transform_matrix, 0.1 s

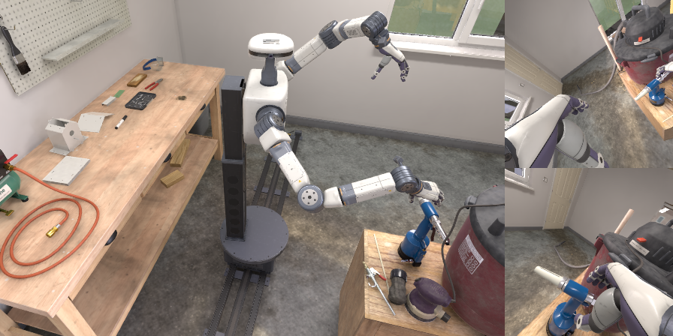R 683 -396 193, 19 23 -95, 97 12 23, 64, tips 15 9 124, 21 87 126, 4 90 125, -12 90 122, -28 91 108. L 533 -57 526, 0 0 -100, -100 0 0, 96, tips 15 12 123, 21 -106 124, 4 -106 125, -13 -107 122, -28 -104 102. Base. Camera 108 -1333 1116, -7 75 -66, 99 10 1
right matrix: -0.169 0.967 0.193 0.683 0.965 0.122 0.234 -0.396 0.203 0.225 -0.953 0.193; gripper: 0.064; thumb: 0.015 0.009 0.124; index: 0.021 0.087 0.126; middle: 0.004 0.090 0.125; ring: -0.012 0.090 0.122; little: -0.028 0.091 0.108
left matrix: 0.002 -1.000 0.001 0.533 -1.000 -0.002 -0.001 -0.057 0.001 -0.001 -1.000 0.526; gripper: 0.096; thumb: 0.015 0.012 0.123; index: 0.021 -0.106 0.124; middle: 0.004 -0.106 0.125; ring: -0.013 -0.107 0.122; little: -0.028 -0.104 0.102
base: 0.000 0.000 0.000

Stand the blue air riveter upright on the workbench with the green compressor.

right matrix: -0.167 0.966 0.197 0.712 0.965 0.120 0.231 -0.395 0.200 0.229 -0.953 0.175; gripper: 0.069; thumb: 0.015 0.005 0.124; index: 0.021 0.089 0.126; little: -0.028 0.090 0.108
left matrix: 0.002 -1.000 0.000 0.533 -1.000 -0.002 -0.001 -0.057 0.001 0.000 -1.000 0.526
